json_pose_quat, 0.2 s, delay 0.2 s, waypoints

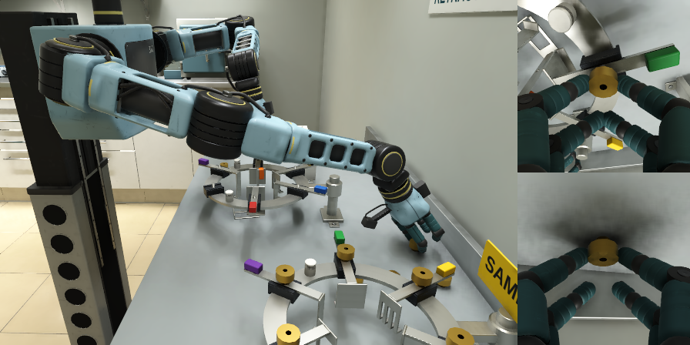R 734 -205 30, 55 12 -83, -21 98 0, 22, tips 19 -19 130, 19 19 130, -19 16 129, -19 -16 129. L 397 35 136, 23 -9 -97, 34 94 -1, 18, tips 18 17 130, 19 -18 130, -19 -5 126, -19 5 126. Base. Camera 408 -861 452, -3 92 -39, 100 3 0
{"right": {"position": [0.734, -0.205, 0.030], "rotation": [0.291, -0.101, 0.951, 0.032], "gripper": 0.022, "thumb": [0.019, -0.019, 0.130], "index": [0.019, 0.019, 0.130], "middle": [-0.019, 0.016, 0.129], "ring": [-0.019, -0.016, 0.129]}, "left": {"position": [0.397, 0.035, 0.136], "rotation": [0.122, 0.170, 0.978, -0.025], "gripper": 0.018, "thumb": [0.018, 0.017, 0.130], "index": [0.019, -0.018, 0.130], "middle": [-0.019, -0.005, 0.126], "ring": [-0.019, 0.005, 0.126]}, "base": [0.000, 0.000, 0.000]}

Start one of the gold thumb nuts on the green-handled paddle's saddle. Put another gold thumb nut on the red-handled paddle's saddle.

{"right": {"position": [0.734, -0.205, 0.029], "rotation": [0.292, -0.100, 0.951, 0.030], "gripper": 0.006, "thumb": [0.019, -0.009, 0.127], "index": [0.019, 0.005, 0.125], "middle": [-0.019, 0.002, 0.125], "ring": [-0.019, -0.003, 0.125]}, "left": {"position": [0.396, 0.035, 0.134], "rotation": [0.120, 0.173, 0.977, -0.022], "gripper": 0.004, "thumb": [0.019, -0.005, 0.120], "index": [0.018, 0.016, 0.112], "middle": [-0.019, 0.013, 0.114], "ring": [-0.019, -0.013, 0.115]}}
